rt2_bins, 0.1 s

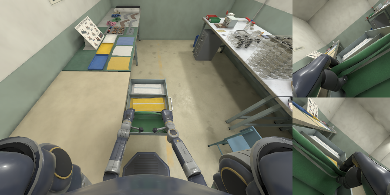R 458 -135 793, 51 2 -86, 86 4 51, 5, tips 12 32 125, 20 51 126, 4 52 126, -13 48 122, -28 48 110. L 464 107 788, 51 -4 -86, -86 5 -51, 5, tips 20 -38 123, 22 -60 125, 5 -56 124, -13 -53 122, -28 -56 109. Base. Head 0 54. Camera 104 0 1519, 58 0 -81, 0 -100 0

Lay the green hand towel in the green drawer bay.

0 122 128 125 128 128 128 255 128 128 128 128 128 128 128 128 128 128 128 128 128 128 128 123 128 126 128 128 128 255 128 128 128 128 128 128 128 128 128 128 128 128 128 128 128 128 128 128 128 128
